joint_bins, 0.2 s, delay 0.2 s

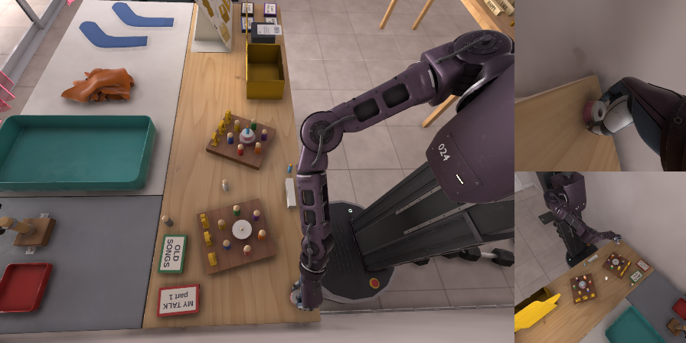R joints 68 -2 -124 77 25 -17 18, 407 190 17, 42 11 -90, -26 97 0, 20, tips 13 15 104, 13 60 105, 5 36 59, -8 34 53, -18 33 48. Torso joints 723. Camera 554 181 775, -10 -46 -88, -99 14 4

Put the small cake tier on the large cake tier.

139 133 131 144 133 120 130 16 128 128 128 128 128 128 128 128 127 128 128 128 128 128 127 128
